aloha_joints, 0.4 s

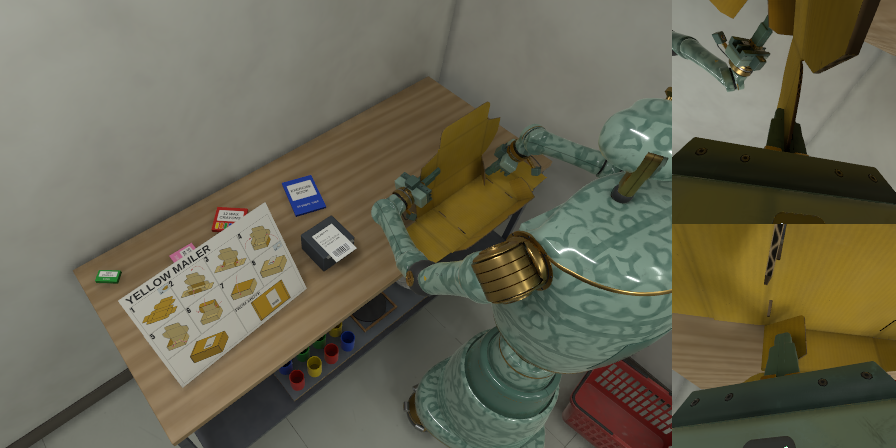R joints 36 39 -43 97 69 -81 23, 521 -218 863, 37 23 -90, -60 80 -4, 0. L joints 33 6 -21 55 143 -78 -78, 542 4 950, 23 -96 18, 97 21 -12, 2. Torso joints 375. Base. Camera -220 761 2057, 52 -28 -80, -46 -89 1
[0.574, 0.097, -0.364, 0.958, 2.492, -1.353, -1.357, 0.02, 0.627, 0.689, -0.757, 1.694, 1.210, -1.414, 0.406, 0.00, 0.375, 0.000, 0.000, 0.000]

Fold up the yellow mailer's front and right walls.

[0.574, 0.097, -0.365, 0.957, 2.488, -1.352, -1.358, 0.00, 0.734, 0.538, -0.806, 1.559, 1.209, -1.586, 0.662, 0.00, 0.375, 0.000, 0.000, 0.000]
